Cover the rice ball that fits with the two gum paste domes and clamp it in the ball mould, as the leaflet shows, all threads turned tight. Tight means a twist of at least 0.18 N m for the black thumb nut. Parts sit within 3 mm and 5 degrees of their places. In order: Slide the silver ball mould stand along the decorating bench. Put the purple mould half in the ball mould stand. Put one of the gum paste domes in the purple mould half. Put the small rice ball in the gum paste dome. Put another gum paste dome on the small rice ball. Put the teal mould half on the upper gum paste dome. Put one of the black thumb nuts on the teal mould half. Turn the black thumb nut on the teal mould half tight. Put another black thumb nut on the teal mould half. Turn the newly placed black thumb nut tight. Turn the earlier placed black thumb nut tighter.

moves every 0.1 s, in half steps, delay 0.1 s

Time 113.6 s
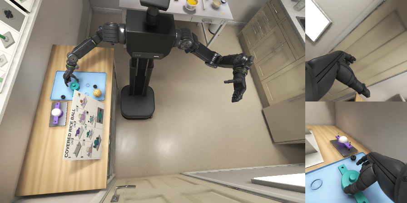C567 R381772388528588462419500442047t512498604i512580605m505537562r492533556l483533550e442710463 L615640325415503448449481583081t513510603i518411604m503411605r489410602l476412586e639694415

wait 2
Rt500499500i501501500m500500504
Rt500496500i503504500m499504519
Rt500493499i505507499m499524537
Rt500493499i506507499m500544537
Rt500495499i505505499m501544523
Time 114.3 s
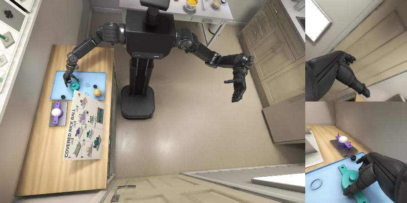C567 R381772388528588462419500442067t512492604i517587605m504556599r492533556l483533550e442710463 L615640325415503448449481583081t513510603i518411604m503411605r489410602l476412586e639694415

Rm501532507
Rm501516500
hold
R500502500t500502501i500498501m500500499
R500512500t500503501i500496501m500497500r500501499l500500499
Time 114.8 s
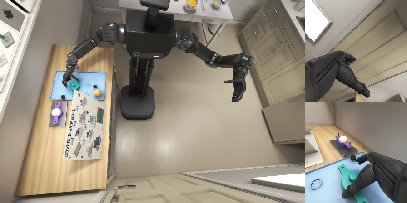C567 R381772388528588462419500442081t512490603i520589604m505589605r492533556l483533550e442710463 L615640325415503448448481583081t513510603i518411604m503411605r489410602l476412586e639694415

R500526500t500501500i500498500m500498500r499500500l499500500
R498540500
R498548500i500501500l500500501
R500548500i500501500
R500542500l501500500
